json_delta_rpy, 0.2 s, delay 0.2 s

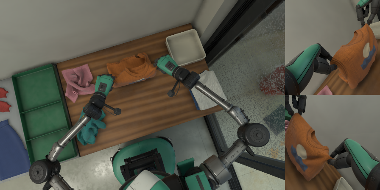R 614 -238 216, 39 23 -89, 77 45 45, 0, tips 15 36 125, 17 52 126, 6 45 63, -10 43 56, -22 42 51. L 613 -10 220, 38 -26 -89, -74 49 -46, 0, tips 15 -36 125, 17 -51 125, 7 -45 63, -10 -43 56, -22 -42 51. Base. Camera 341 -74 1164, 16 -5 -99, -32 -95 0

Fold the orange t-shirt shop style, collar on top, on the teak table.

{"right": {"position": {"x": -21.2, "y": 0.6, "z": -16.1}, "rotation": {"roll": -0.6, "pitch": 0.5, "yaw": 0.7}}, "left": {"position": {"x": -21.6, "y": -0.4, "z": -15.6}, "rotation": {"roll": 0.2, "pitch": 0.7, "yaw": -1.0}}}
